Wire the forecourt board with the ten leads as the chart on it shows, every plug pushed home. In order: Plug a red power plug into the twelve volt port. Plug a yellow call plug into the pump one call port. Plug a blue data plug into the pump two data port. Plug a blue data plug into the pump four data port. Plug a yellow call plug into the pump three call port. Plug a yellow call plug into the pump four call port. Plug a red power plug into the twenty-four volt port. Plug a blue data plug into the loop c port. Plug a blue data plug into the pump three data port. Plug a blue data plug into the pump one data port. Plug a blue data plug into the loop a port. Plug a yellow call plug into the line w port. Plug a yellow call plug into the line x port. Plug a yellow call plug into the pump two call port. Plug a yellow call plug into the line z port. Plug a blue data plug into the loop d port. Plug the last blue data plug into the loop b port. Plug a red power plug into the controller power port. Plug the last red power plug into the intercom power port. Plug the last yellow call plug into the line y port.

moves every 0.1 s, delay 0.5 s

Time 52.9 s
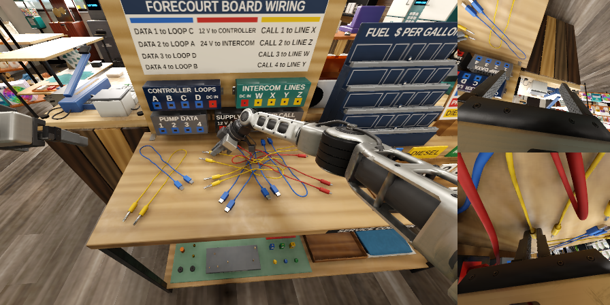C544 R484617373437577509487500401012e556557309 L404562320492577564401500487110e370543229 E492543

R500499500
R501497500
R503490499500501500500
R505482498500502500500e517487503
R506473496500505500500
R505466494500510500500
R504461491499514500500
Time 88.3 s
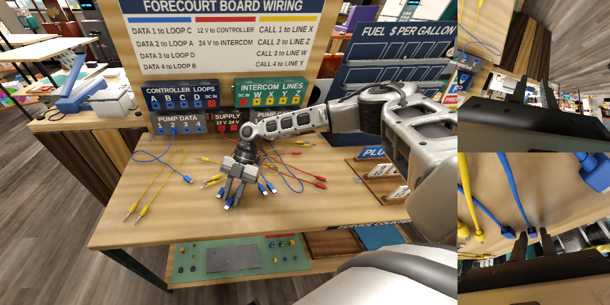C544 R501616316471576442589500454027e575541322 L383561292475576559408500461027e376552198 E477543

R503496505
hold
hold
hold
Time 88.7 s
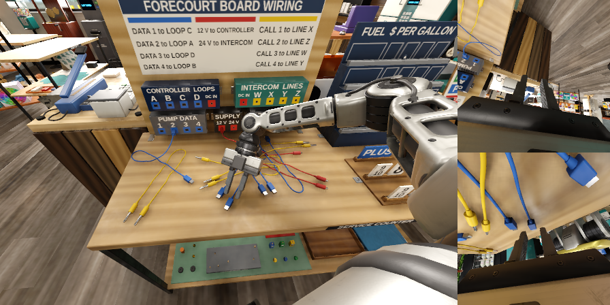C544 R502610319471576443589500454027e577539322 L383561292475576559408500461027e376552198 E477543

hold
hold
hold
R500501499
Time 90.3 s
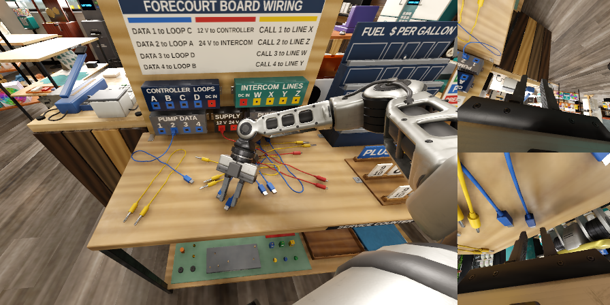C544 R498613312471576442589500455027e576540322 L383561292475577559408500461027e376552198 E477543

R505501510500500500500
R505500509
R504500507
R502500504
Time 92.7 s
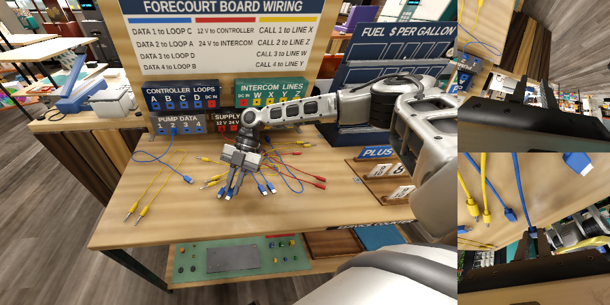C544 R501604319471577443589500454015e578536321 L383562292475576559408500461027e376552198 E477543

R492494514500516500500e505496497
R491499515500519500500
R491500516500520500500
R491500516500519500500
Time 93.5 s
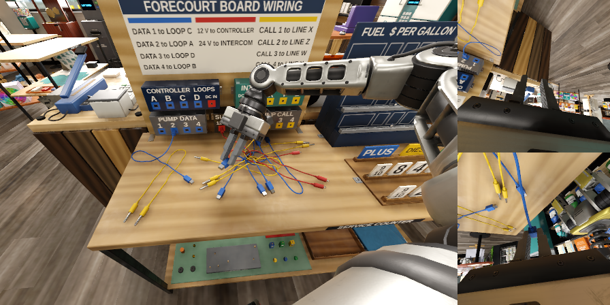C544 R498581326456577453573499431015e585526318 L383562292475576559408500461027e376552198 E477543

R492500516501519500500
R492499516501519500500
R492500516500519500500
R491500516500519500500
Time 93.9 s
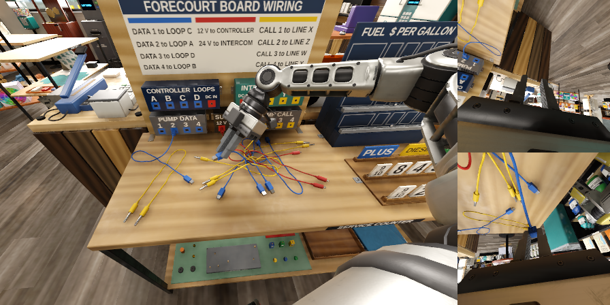C544 R494581333444576468550500413015e587527317 L383562292475576559408500461027e376552198 E477543

R491500516500520500500
R492499516500520500500
R492500516500519500500e491484502
R492500516500519500500e489486503
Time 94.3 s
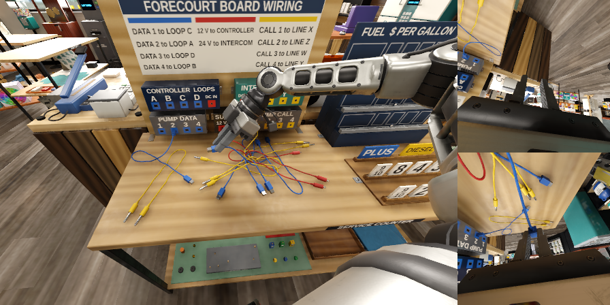C544 R490581340437577485523500403015e588524316 L383562292475577559408500461027e376552198 E477543

R491499516500519500500e488491504
R492500516500520500500e487495505
R492500516500520500500e488496505
R492500516500520501500
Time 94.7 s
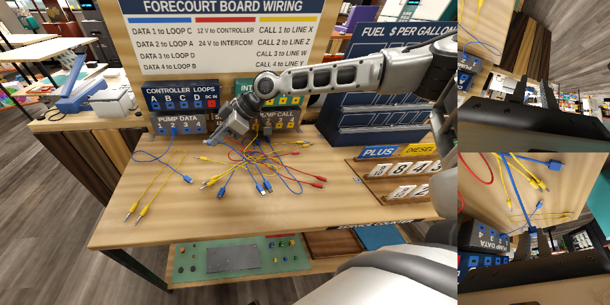C544 R487581346436576502497500400015e586521316 L383562292475577559408500461027e376552198 E477543

R492500517500520501500
R492499517500520500500
R492499516500520500500
R492500516500519500500
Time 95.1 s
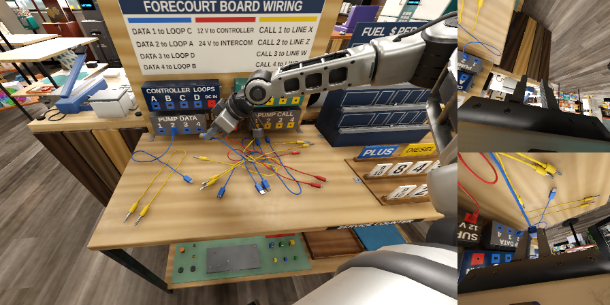C544 R483581354440577522465500406015e581516318 L383562292475577559408500461027e376552198 E477543

R492500516500519500500
R492500516500520501500
R492500516500520501500e474497504
R492499516500519500500
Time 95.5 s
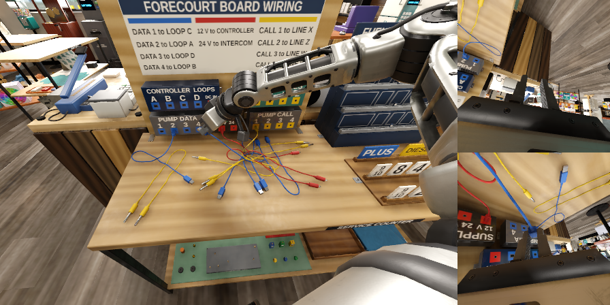C544 R479581361448576539440500420015e573515321 L383562292475577559408500461027e376552198 E477543

R492499516500519500500
R493500515500519500500
R493502515500519500500
R493503515500518500500
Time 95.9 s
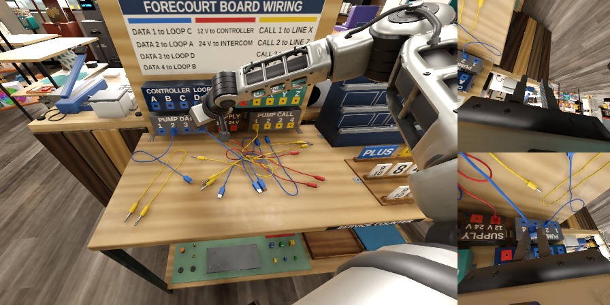C544 R476581368462576552419500441015e563515324 L383562292475577559408500461027e376552198 E477543

R493510512500515500500
R495517510500511500500
R497523508500507500500e483514500
R499524508e489512500
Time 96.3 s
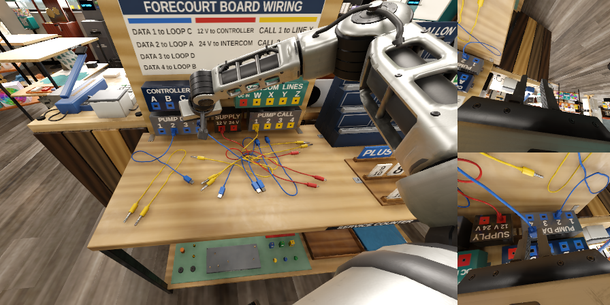C544 R473581375478576561406500467015e551515325 L383562292475577559408500461027e376552198 E477543

R499518508
R499511507500500500500
R499505505
hold
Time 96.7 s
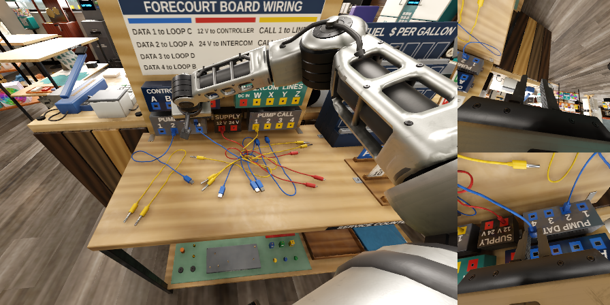C544 R470585381493576564401500489015e539520325 L383562292475576559408500461027e376552198 E477543

hold
hold
hold
hold
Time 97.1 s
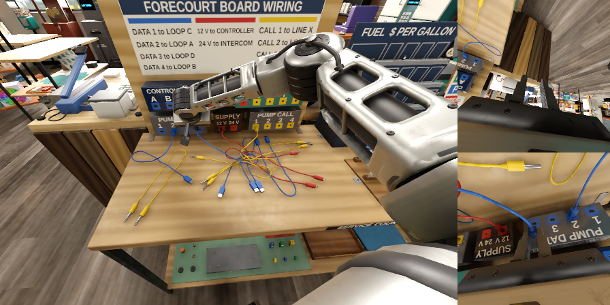C544 R470593384495576564400500492015e535524325 L383562292475577559408500461027e376552198 E477543

hold
R500501501
R500502501
R500508501
R500513502500501500500
R500518503
R500519505499500500500
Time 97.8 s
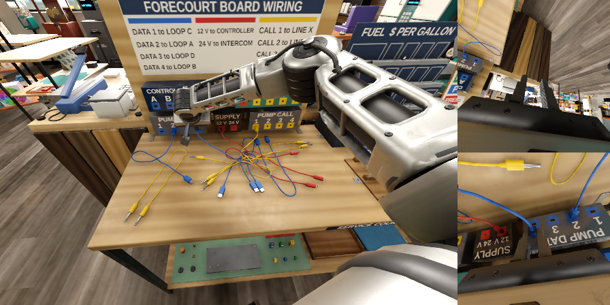C544 R469594384495576564400500492015e535525325 L383562292475577559408500461027e376552198 E477543

R500516506499500500500
R500510508
R499505509
R499502510
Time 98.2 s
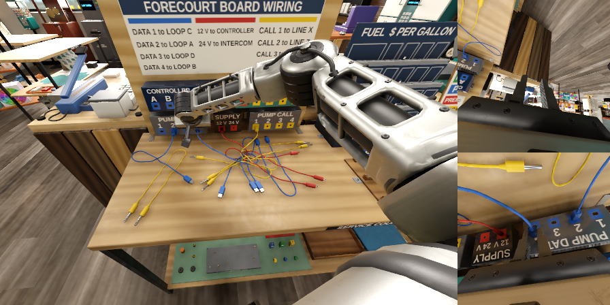C544 R470597385495576564400500492015e534527325 L383562292475576559408500461027e376552198 E477543

R499501510
R500501511501501500500
R500501512502500501500
R500501514502500501500
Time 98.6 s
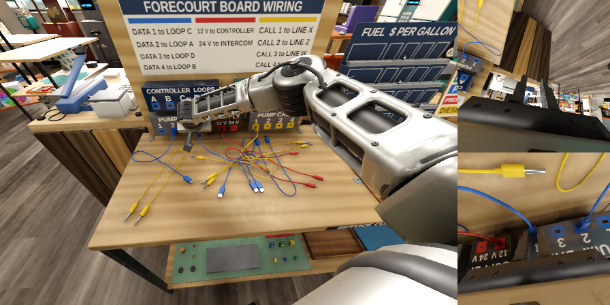C544 R470603387495577564400500493015e532532325 L383562292475577559408500461027e376552198 E477543

R500501516
R500501513502500500500
R500501514
hold
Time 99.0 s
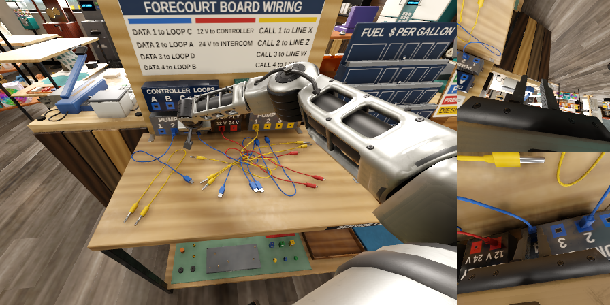C544 R469604392496577563400500493015e530535325 L383562292475576559408500461027e376552198 E477543

R500501515
R500501514
R500501512
R500501509e497497500
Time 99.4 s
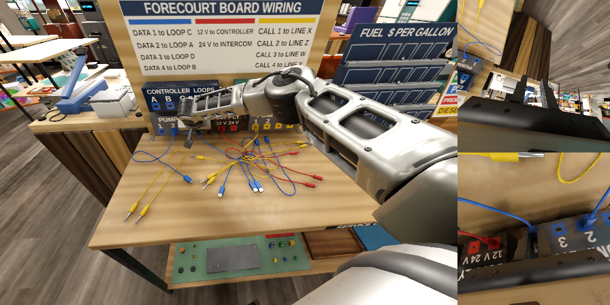C544 R469604393495577563400500493015e529536325 L383562292475576560408500461027e376552199 E477543

R500500507501501501500e497498500
R500500504e500499500
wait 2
R500500504
hold
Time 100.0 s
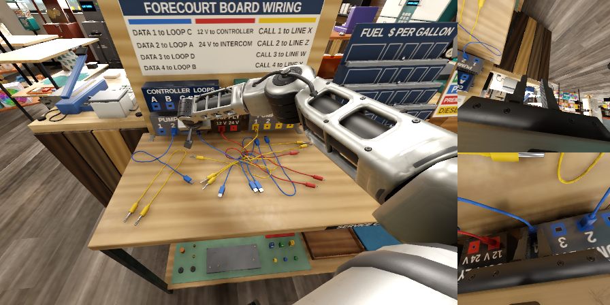C544 R469604393495577564400500493015e529535325 L383562292475576559408500461027e376552199 E477543

R500500504500500500512
hold
hold
hold
hold
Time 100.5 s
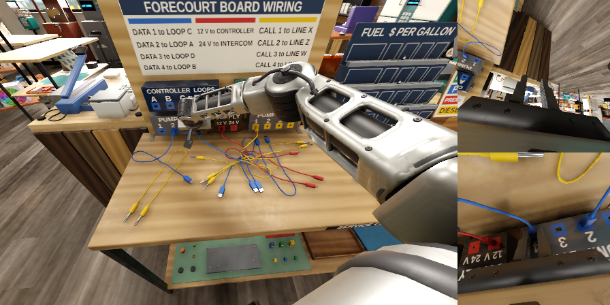C544 R469604393495577564400500493015e529534325 L383562292475576559408500461027e376552198 E477543

R500499499
R501497498
R501493494
R501489489500499500500
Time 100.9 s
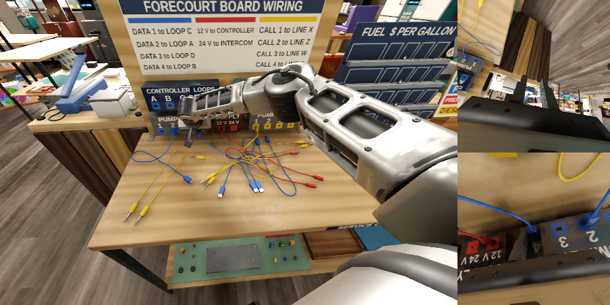C544 R469604393495577564400500493027e529535324 L383562292475577559408500461027e376552198 E477543

R502484485500496500500
R503479485500492500500
R503476487500488500500
R503475489500485500500
